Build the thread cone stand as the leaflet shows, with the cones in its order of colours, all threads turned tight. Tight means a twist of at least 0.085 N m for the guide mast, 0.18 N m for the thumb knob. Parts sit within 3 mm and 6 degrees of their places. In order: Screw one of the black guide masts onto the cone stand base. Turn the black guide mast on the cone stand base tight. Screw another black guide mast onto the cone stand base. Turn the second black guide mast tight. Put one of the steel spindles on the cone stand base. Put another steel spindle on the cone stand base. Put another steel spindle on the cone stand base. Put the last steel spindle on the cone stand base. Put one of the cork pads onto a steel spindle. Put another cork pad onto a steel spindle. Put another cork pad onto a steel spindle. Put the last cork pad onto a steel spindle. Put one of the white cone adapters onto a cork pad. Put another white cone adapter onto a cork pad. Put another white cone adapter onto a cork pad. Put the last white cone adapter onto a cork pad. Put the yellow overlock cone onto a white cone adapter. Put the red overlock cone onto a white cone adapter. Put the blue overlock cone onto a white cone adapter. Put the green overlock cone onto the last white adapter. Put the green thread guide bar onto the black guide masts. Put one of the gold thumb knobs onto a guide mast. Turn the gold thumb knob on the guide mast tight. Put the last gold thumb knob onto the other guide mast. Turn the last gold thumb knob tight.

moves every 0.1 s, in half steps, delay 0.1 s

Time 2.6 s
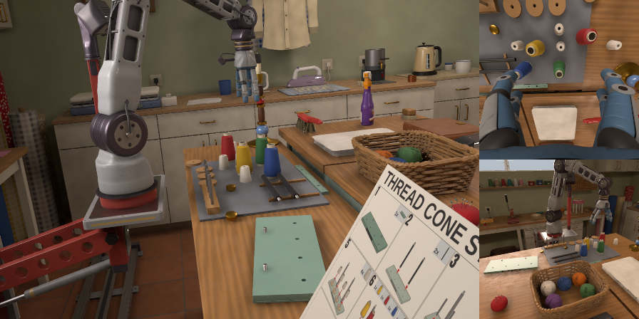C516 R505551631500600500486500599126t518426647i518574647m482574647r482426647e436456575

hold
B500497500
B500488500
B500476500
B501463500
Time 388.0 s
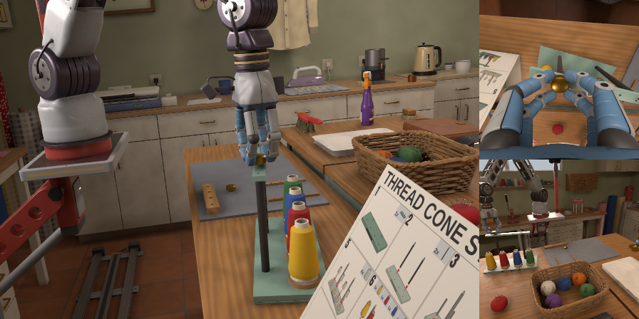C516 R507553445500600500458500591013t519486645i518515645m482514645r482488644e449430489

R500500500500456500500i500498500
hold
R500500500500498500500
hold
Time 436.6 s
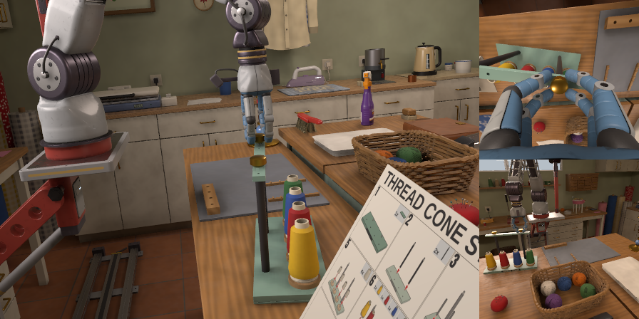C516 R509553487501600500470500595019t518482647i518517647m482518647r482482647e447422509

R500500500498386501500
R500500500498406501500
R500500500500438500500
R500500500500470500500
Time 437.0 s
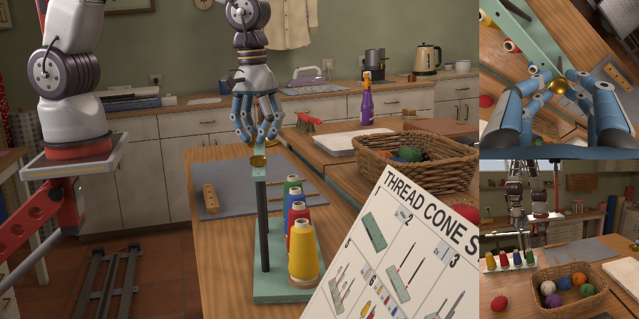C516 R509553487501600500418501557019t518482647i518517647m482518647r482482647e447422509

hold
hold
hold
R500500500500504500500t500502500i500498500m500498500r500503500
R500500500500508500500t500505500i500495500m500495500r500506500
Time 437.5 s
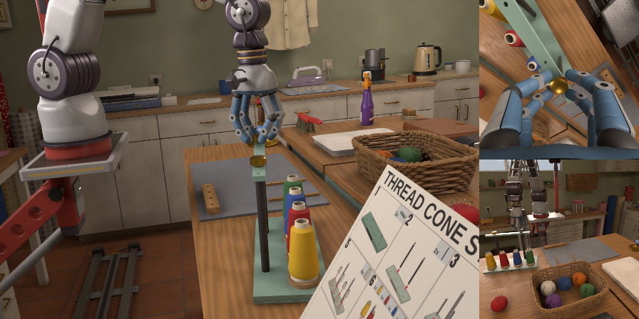C516 R509553487501600500416501554019t518482647i518517647m482517647r482482647e447422509

R500500500500512500500i500495500m500495500
R500500500500512500500t500505500i500495500m500495500r500505500
R500500500500510500500t500503499i500495498m500495498r500506498
R500500500500514500500t500507497i500488495m500488495r500513494
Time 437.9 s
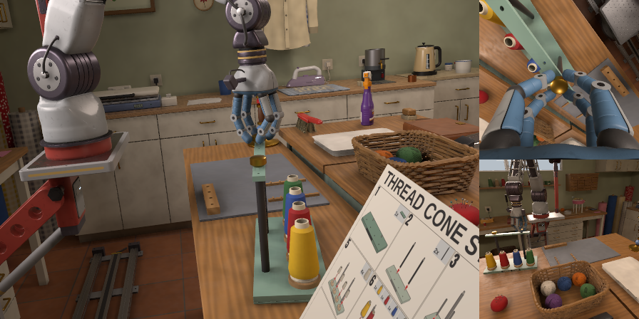C516 R509553487501600500420501560008t518488647i518512647m482513647r482487647e447422509

R500500500500534500500i500490496m500489495r500511495
R500500500500558500500t500506497i500490496m500489495r500511495
R500498500500586500500t500505498m500491496r500511496
R500498500502610499500r500510496
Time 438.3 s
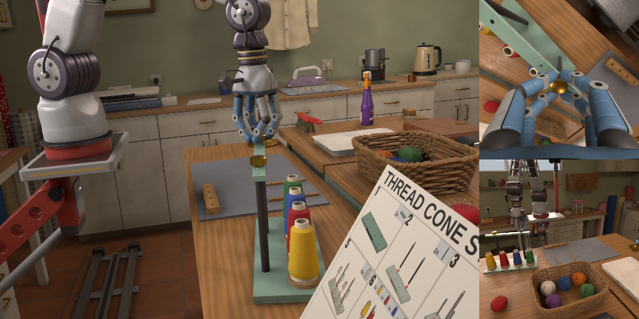C516 R509553487501600499441501580000t518491645i518507645m482509645r482491645e447422509

R500498500502622499500r500510496
R499498498500626500500t500505498i500491496m500491496r500511495
R500498500500626500500t500505498m500490496r500512495
R500498500500626500500t500506498i500490496m500489496
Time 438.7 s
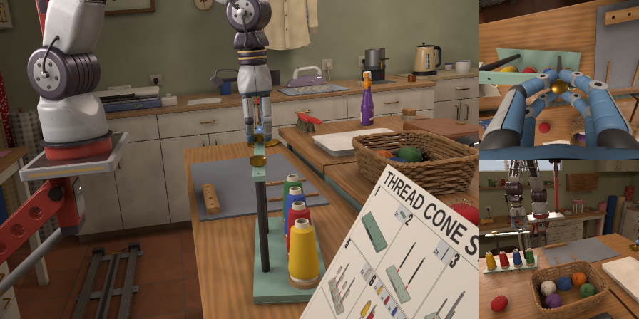C516 R509553487500600499520501598000t519492645i518507645m482508645r482492646e447422509

R500498500500624500500
R500498500500624500500t499505498m500490496r500511495
R500498500499626498500t499503499i500492497m500492497r500509496
R499500498499626498500t499502499i500494498m500494498r500507497
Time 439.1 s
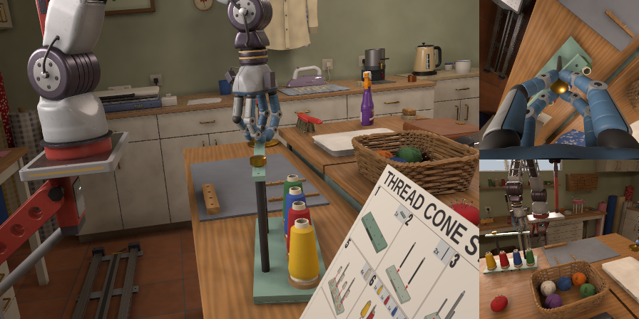C516 R509553487499600499587501549000t519493645i518507645m482508645r482492646e447422509

R499498498502626499500t500501500i500496499m500495499r500505498
R500500500502626499500t500501500i500497499m500497499r500504499
R500500500500626500500t500500501i500498499m500497499r500503499
R498500501500624500500i500499499m500498499r500502499
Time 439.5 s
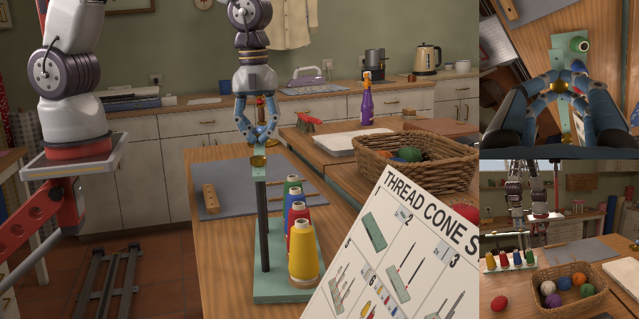C516 R509553487499600500593501464000t519492645i518508646m482509646r482491646e447422509

R500500500500624500500t499499500m500499499r500502499
R500500500500626500500i500499500m500499500r500501499
R500500500500626500500i500499500m500499500
R498500499499626498500m500499500
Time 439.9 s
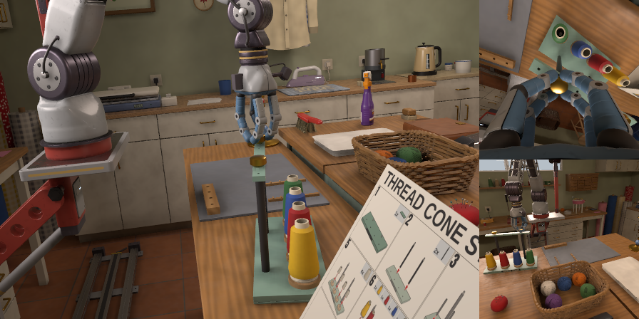C516 R509553487499600501533501406002t519491646i518509646m482510646r482490646e447422509

R498500501499626498500i500501500r500501500
R498500501500626500500
R500500500502626499500
R500500500500624500500i500499500
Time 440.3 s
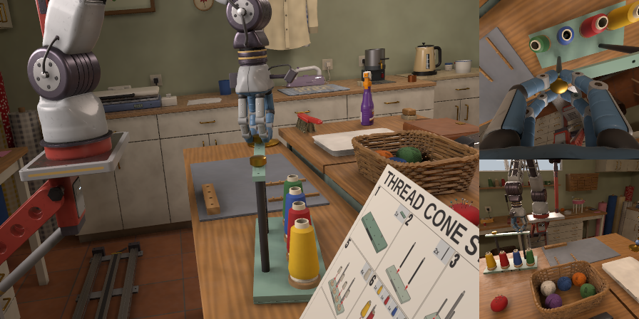C516 R509553487500600501449500414002t518491646i518509646m482509646r482489647e447422509

R498500501500624500500
R500500500500622500500
R500500500500604500500
R500500500500580500500i500501500
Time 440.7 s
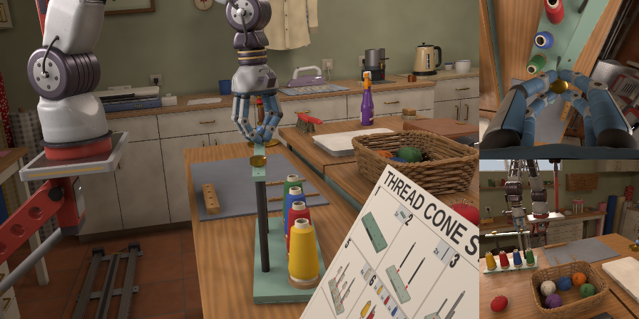C516 R509553487500600500402500481002t518491646i518508646m482509646r482489647e447422509

R500500500500546500500
Rm500501500
hold
hold
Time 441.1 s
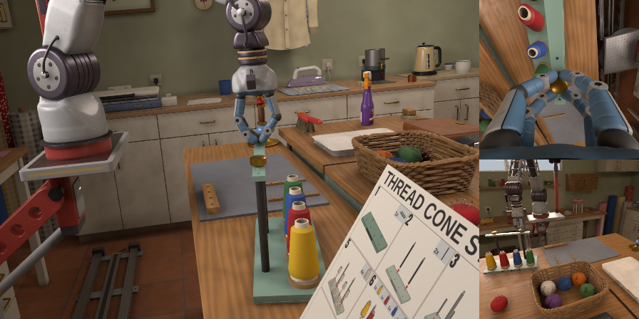C516 R509553487500600500400500508002t518491646i518509646m482510646r482489647e447422509

R500500500500496500500t500499500i500501500r500500499
R500500500500492500500t500496501i500504501m500503501r500497500
R498500501500490500500t500493501i500507501m500506501r500494500
R498500501500490500500t500493501i500508500m500507500r500494500
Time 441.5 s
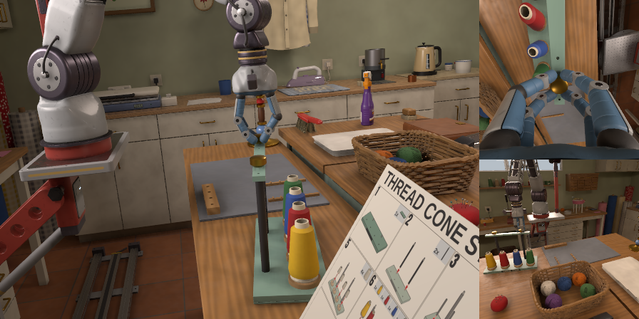C516 R508553487500600500400500503011t519486647i518513647m482513647r482486647e447422509

R500500500500488500500t500495500i500507500m500507500r500495500
R502500499500486500500m500504500
R500500500500468500500i500501500m500502500r500499500
R500500500500442500500
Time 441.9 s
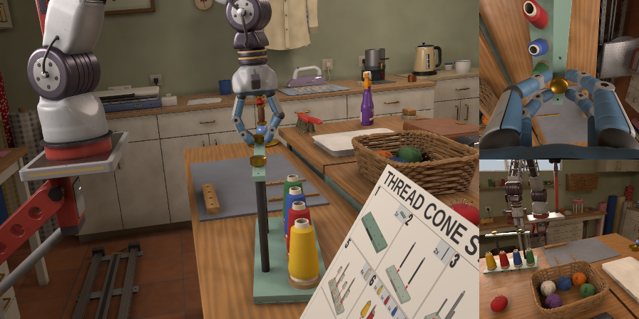C516 R509553487500600500401500486020t519482646i518518647m482518647r482482647e447422509

R500500500500412500500
R500500500500390500500
R500500500500378500500
R500500500500376500500
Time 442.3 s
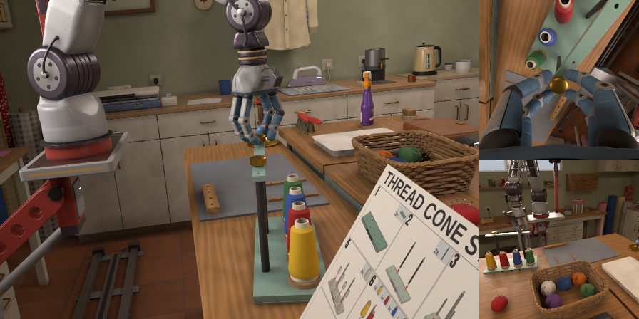C516 R509553487500600501438501422019t519482646i518518646m482518646r482482647e447422509

R500500500500374500500
R500500500500374500500
R500500500500374500500
R500500500500376500500
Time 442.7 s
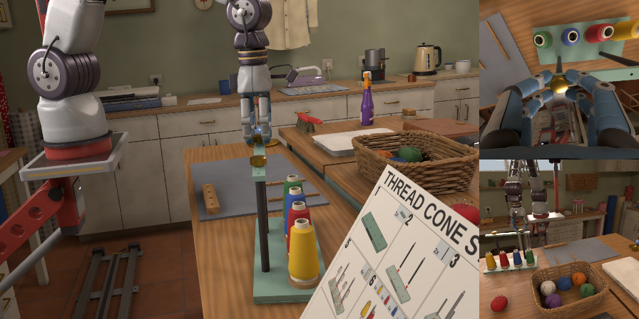C516 R508553487500600501520501402019t519482646i518518646m482518646r482482647e447422509

R500500500500376500500
R500500500500374500500
R500500500500374500500
R500500500500374500500
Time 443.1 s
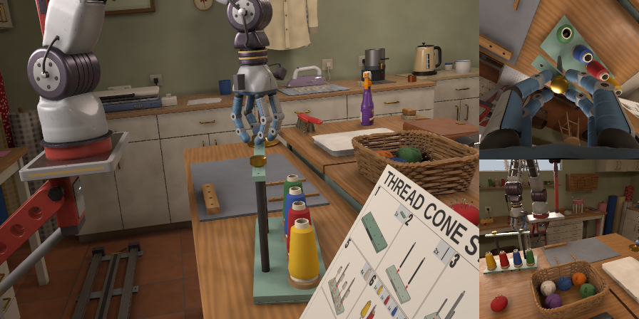C516 R508553487499600500582501442019t519482646i518518646m482518646r482482647e447422509

R500500500498376501500
R500500500498376501500
R500500500500374500500
R500500500500374500500
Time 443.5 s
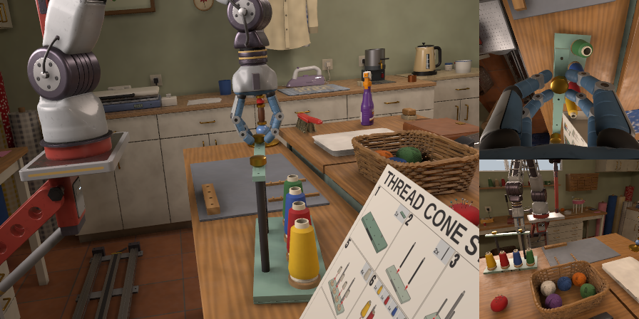C516 R508553487500600500597501525019t519482646i518518646m482518646r482482647e447422509

R500500500500374500500
R500500500500376500500
R500500500501376502500
R500500500498376501500
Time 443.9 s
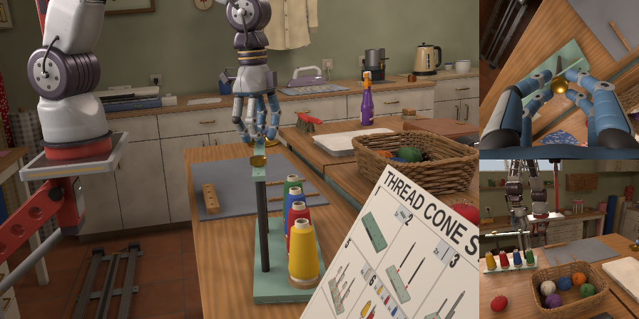C516 R509553487500600500534500594019t519482646i518518646m482518646r482482647e447422509

R500500500498374501500
R500500500500374500500
R500500500500374500500
R500500500500378500500
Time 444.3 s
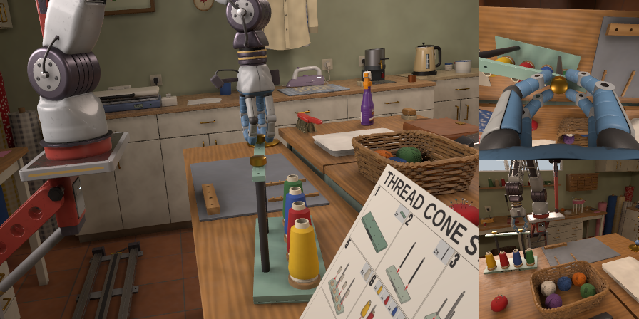C516 R509553487501600500459500591019t519482646i518518646m482518646r482482647e447422509

R500500500498396501500
R500500500498422501500
R500500500500456500500
R500500500500482500500
